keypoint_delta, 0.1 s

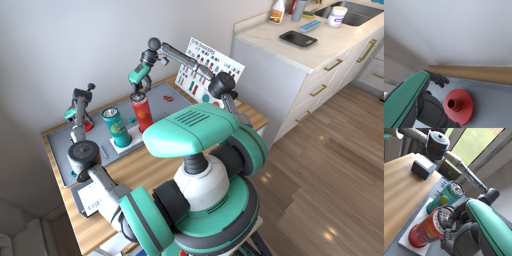R -232 561 693, 0 100 -3, -79 -2 -61, 0, tips 18 37 106, 19 52 108, 6 45 64, -10 42 57, -21 41 52. L -589 737 696, 1 100 0, 99 -1 -13, 94, tips 15 8 124, 24 -102 126, 6 -101 126, -10 -40 66, -21 -39 59. Base. Camera 786, -1 75 66, 100 2 0

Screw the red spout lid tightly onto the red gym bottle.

R500506501t501504498i500497498m500500500r500500500l500500500 L501514500497499501505499500t500500500i500501500m500500500r500500500l499500499 B500500500
